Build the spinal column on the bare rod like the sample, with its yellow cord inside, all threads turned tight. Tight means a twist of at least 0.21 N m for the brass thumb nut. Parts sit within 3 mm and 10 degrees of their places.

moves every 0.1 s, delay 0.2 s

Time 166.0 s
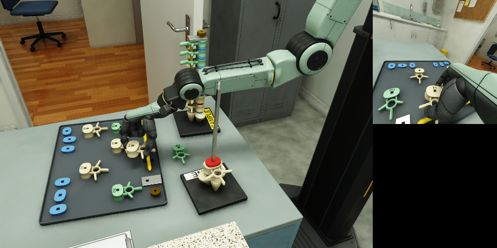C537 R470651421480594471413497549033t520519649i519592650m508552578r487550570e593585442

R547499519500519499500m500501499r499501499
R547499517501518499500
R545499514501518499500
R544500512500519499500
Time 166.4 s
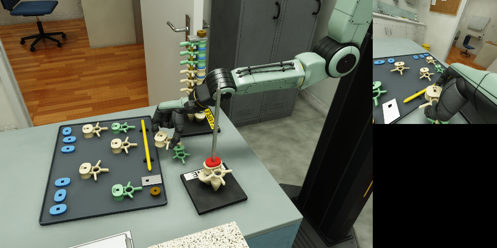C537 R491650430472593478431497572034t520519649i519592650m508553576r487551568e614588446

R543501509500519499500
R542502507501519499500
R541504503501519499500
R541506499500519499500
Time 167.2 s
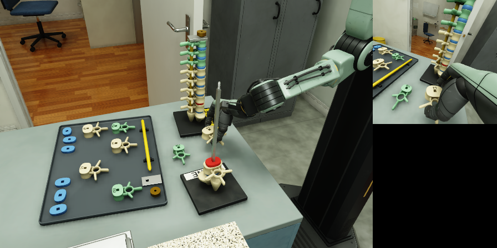C537 R529651436465594497482497598034t520519649i519592650m508554575r486551567e630587454

R510506493500505498500
hold
hold
hold
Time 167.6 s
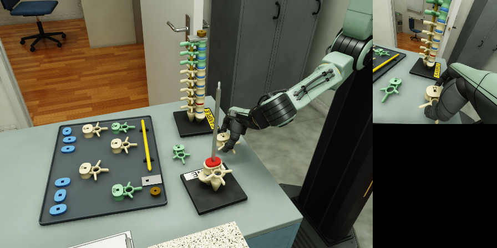C537 R538655433465594502497496600034t520519649i519592650m508554575r486551567e628588455

R501510500
R501520500
R500520499
R500515499t500516497
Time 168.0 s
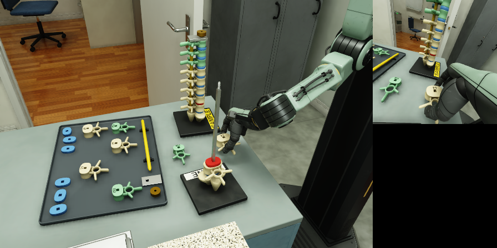C537 R538658433466594502497496600034t520519649i519592650m508554575r486551567e627588454

R500511500
R501508501
R500504500
hold
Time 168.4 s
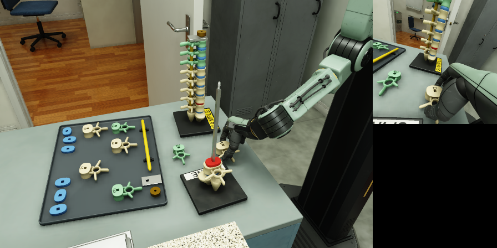C537 R538664432466594502497496600034t520520648i519592650m508554575r486551567e626588453

hold
Rt500512499i502488498
Rt500504500i501496500
Rt500499500i500501500
hold
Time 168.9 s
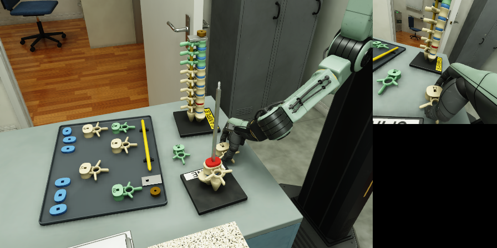C537 R538665432466594502497496600034t519519648i519592650m508554575r486551567e625588453

hold
Rt500499500i500501500
Rt500497500i500503500
Rt500493500i500508500m500499504r500499504
Rt500492500m500499507r500499506
Rt500495500i500504500m500500507r500499506
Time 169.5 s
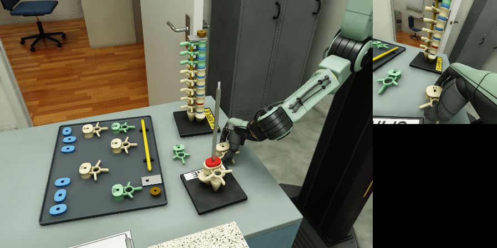C537 R538665432466594502497497600039t519516648i519595650m508554575r486551567e625588453

R500499500m500500507r500499507
R500493500m500500507r501499506
R500487500m500499506r501498505
R500487500
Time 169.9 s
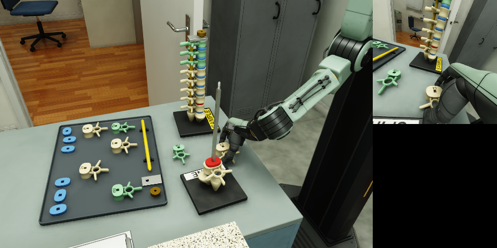C537 R538664433466594502497497600046t519512648i519601650m508553586r486549577e626588453

R501489500t500501500
Rm500500501r500500501
R500498500
hold
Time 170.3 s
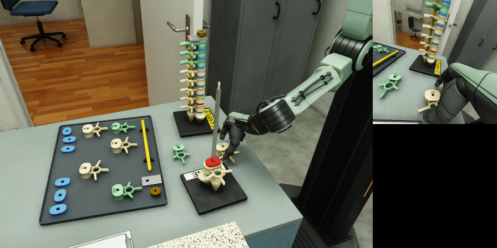C537 R538659432466594502497497600046t519511648i519601650m508552589r487548579e627588454

hold
R499500500500496500500t500502500
R499499500500491499500t500506500i500496500
R497497498500487497500t500505500
R495496496500484496500
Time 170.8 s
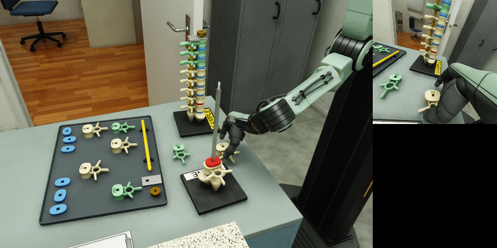C537 R538659432466594501495497600046t519511648i519601650m508552590r487548580e627588454

R494496493501483494500t500502500
R492496490502483493500t501506500i501494500m500500498r500500498
R490495489503484492500t500501500i500499500m500501500r499500500
R489494489503484492500t500504500i501495500m500500499r500500499
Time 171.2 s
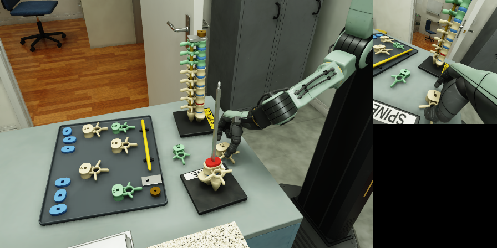C537 R536658430473596495471497596039t519516649i519597650m508552590r487548580e631587457

R489494488504484492500t500497500i500502500m500500501r500500501
R489495488504484492500
R488495489504483493500
R487494490504483495500
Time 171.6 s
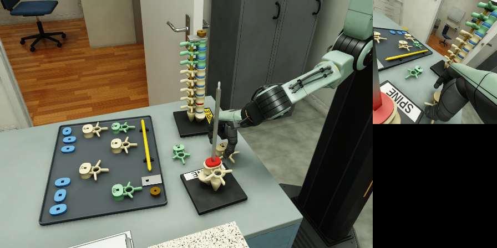C537 R532656425487599495448498585034t519520649i520593650m508553589r487548579e628588454

R488494491504483496500
R488494492503482497500
R488494494502481498500
R489494496500482499500
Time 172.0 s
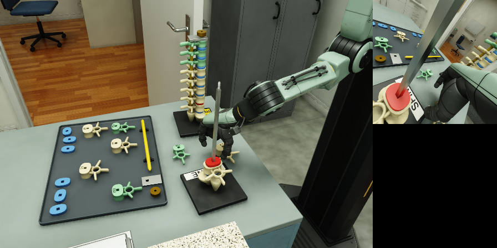C537 R526653420498600500425498566038t520517649i520596650m508552589r487548580e625588451

R491494498499482500500
R492495500498481501500
R492495501496482502500
R493496503495482502500
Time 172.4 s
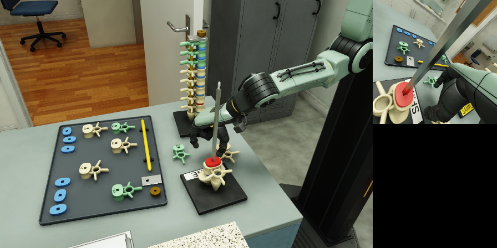C537 R522651419500600501411499545038t520517649i520596650m508552589r487548580e626588451

R495497505494482501500
R496497507493483501500
R498497509493484501500
R499498510493484501500
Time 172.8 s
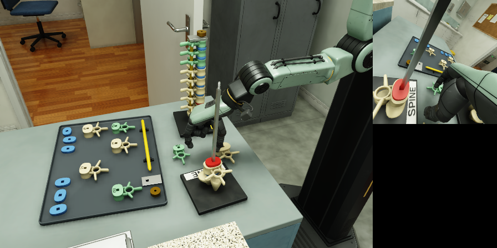C537 R519649420499600493402500518038t520517649i520596650m508552589r487548580e631587452

R500499512493485500500
R502499513492485499500
R506500516492484498500
R511502520492484498500
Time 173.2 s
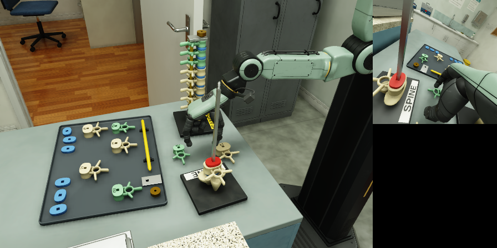C537 R519648424501598482400500493038t520517649i520596650m508552589r487548580e633587449

R519504524493485498500
R527506528494486498500
R528506525496490498500
R523505518498494499500
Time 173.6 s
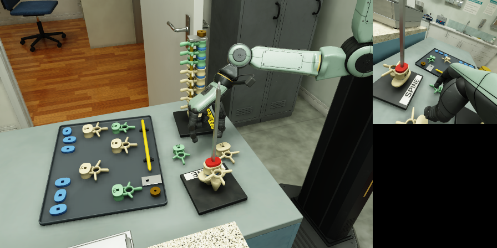C537 R526649434510595471406500467038t520517649i520596650m508552589r487548580e630588444

R514505509
R506503503
hold
hold
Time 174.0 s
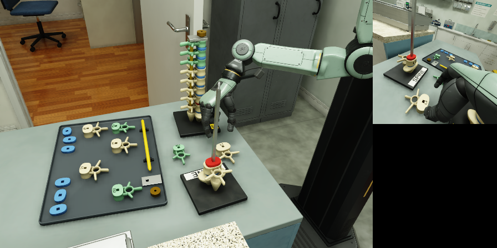C537 R534650440513594468408499460038t520517649i520596650m508552589r487548580e631587442

R500501498
R503505494500498499500
R505511489500496499500
R505517489500496500500
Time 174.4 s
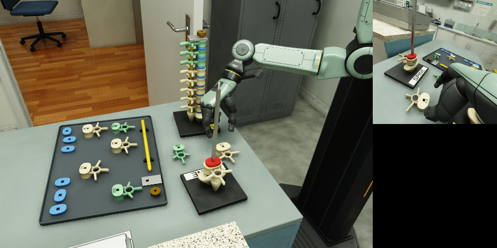C537 R534651440513594469408500460038t520517649i520596650m508552589r487548580e631587442

R504521492500497500500
R502520496
R500518499
R500514500
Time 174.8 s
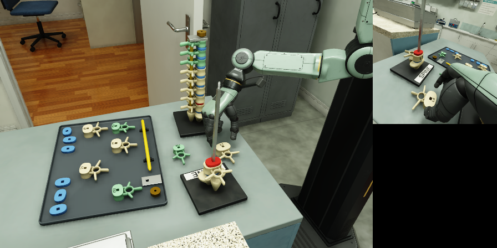C537 R536659436516594470411501455038t520517649i520596650m508552589r487548580e631587443

R500509500
R500504500
hold
hold
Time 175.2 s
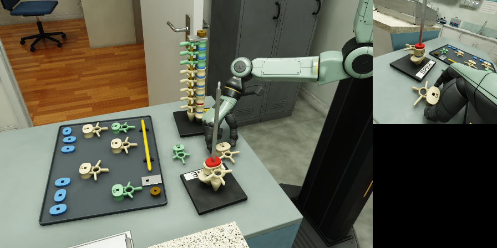C537 R537664436516594470411501455038t520517649i520596650m508552589r487548580e630588443

Rt500504500i500497500
Rt500505500i500495500
Rt500505500i500495500
Rt500504500i500494500
Rt500503500i500494500
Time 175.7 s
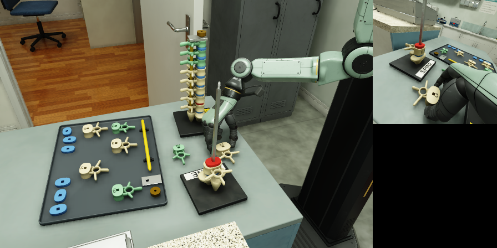C537 R537665436516594470411501455033t520520649i520593650m508552589r487548580e630588443

Rt500499500i500499500
Rt500505500i500494499m500500499r500500499
Rt500511499i501489498m500500496r500500497
Rt501516497i502484497r500500496
Rm500500496
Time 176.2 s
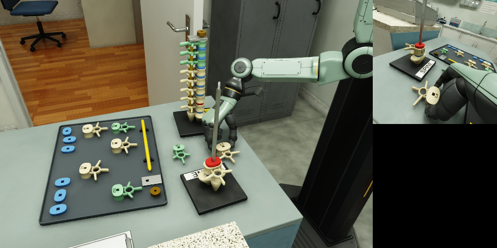C537 R537665436516594470411501455031t520521649i520589650m508552589r487548580e630588443

R500496500t501517497i502483497m500500496r500500497
R500488500m500500496r500500497
R499478499m500500496r500500497
R499468498m500500496r500501497
